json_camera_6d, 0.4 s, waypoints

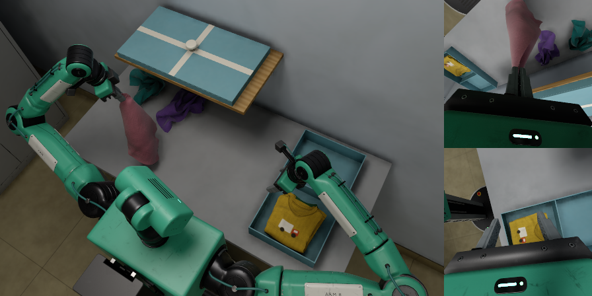R 174 101 1238, -33 25 91, 59 -70 41, 69. L -331 -167 1293, 34 37 86, -30 -83 47, 2. Base. Camera 1452, -8 -50 -86
{"right": {"position": [0.174, 0.101, 1.238], "rotation": [-0.740, -0.667, -0.084, 0.587, -0.701, 0.405], "gripper": 0.069}, "left": {"position": [-0.331, -0.167, 1.293], "rotation": [-0.894, 0.415, 0.168, -0.296, -0.829, 0.474], "gripper": 0.002}, "base": [0.000, 0.000, 0.000]}

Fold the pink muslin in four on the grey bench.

{"right": {"position": [0.166, 0.109, 1.253], "rotation": [-0.720, -0.666, -0.195, 0.558, -0.722, 0.408], "gripper": 0.069}, "left": {"position": [-0.281, -0.159, 1.256], "rotation": [-0.897, 0.354, 0.264, -0.201, -0.860, 0.468], "gripper": 0.000}, "base": [0.000, 0.000, 0.000]}
